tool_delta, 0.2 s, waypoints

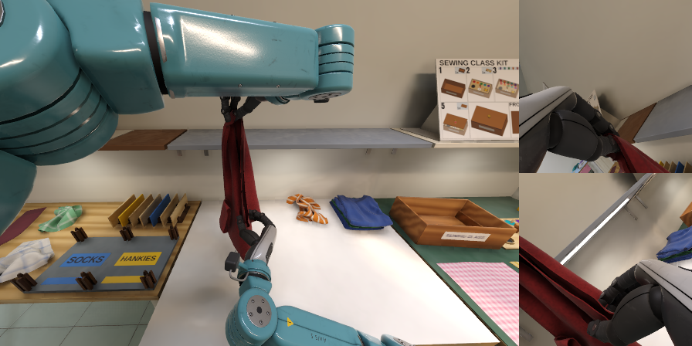R -36 319 356, -56 0 83, 83 0 56, 15, tips 15 32 125, 21 62 125, 4 62 126. L -62 65 404, -49 77 42, 58 64 -50, 0, tips 18 -44 125, 22 -53 126, 4 -44 124. Base. Head 0 28. Camera 1367, 0 46 89, 100 0 0

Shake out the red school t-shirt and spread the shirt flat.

R500500500500500500499t500499499i500501500m500500500 L500500500t501469484i497523489m500507496
